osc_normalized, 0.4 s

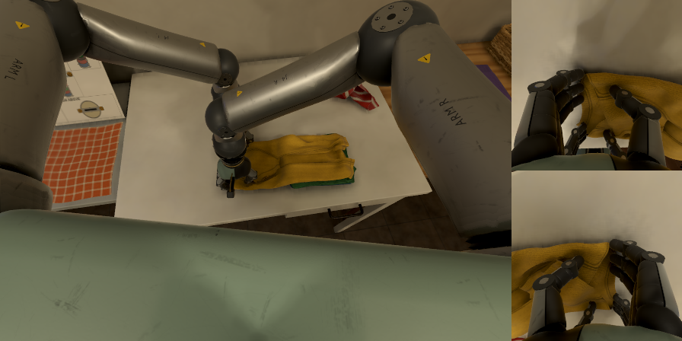R 387 92 840, 1 0 -100, -12 99 0, 38, tips 0 -28 145, 23 27 147, 0 27 147, -23 27 147. L 513 115 839, -4 -2 -100, 14 -99 2, 37, tips 0 28 145, 23 -27 146, 0 -27 146, -23 -27 146. Base. Head 6 64. Camera 116 7 1496, 43 4 -90, 10 -100 0

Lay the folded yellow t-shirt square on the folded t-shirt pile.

[0.000, 0.005, -0.001, -0.031, -0.015, 0.001, 0.38, 0.000, -0.007, 0.006, 0.000, 0.000, 0.000, 0.000, 0.000, 0.000, 0.000, 0.000, 0.000, 0.000, 0.002, 0.000, -0.065, -0.001, 0.004, 0.37, 0.000, 0.000, 0.000, 0.000, 0.000, 0.000, 0.000, 0.000, 0.000, 0.000, 0.000, 0.000, 0.000, 0.000, 0.000, 0.000, 0.000]
